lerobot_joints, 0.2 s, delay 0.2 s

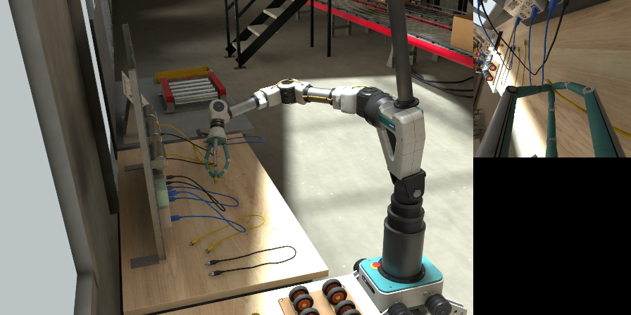R joints 100 56 -99 70 -40 61 -77, 729 -208 68, 22 72 -66, -17 -64 -75, 4, tips 0 -7 198, 9 3 199, -8 3 199. Torso joints 212. Base. Camera 1006 1560 986, -18 -88 -43, -97 23 -7
{"j1.pos": 99.7, "j2.pos": 56.4, "j3.pos": -98.7, "j4.pos": 69.8, "j5.pos": -40.0, "j6.pos": 61.3, "j7.pos": -77.3, "grip.pos": 2, "thumb_x.pos": 0.0, "thumb_y.pos": -7.4, "thumb_z.pos": 197.8, "index_x.pos": 8.6, "index_y.pos": 2.6, "index_z.pos": 199.0, "middle_x.pos": -7.7, "middle_y.pos": 2.6, "middle_z.pos": 199.2, "t1.pos": 211.9, "forward.pos": 0.0, "left.pos": 0.0, "turn_left.pos": 0.0}

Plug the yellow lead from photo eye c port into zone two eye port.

{"j1.pos": 106.8, "j2.pos": 64.3, "j3.pos": -102.1, "j4.pos": 85.9, "j5.pos": -50.8, "j6.pos": 43.4, "j7.pos": -51.1, "grip.pos": 0, "thumb_x.pos": 0.0, "thumb_y.pos": -7.0, "thumb_z.pos": 197.7, "index_x.pos": 3.2, "index_y.pos": 1.3, "index_z.pos": 197.2, "middle_x.pos": -2.0, "middle_y.pos": 1.1, "middle_z.pos": 197.3, "t1.pos": 211.4, "forward.pos": -0.1, "left.pos": 0.0, "turn_left.pos": 0.0}
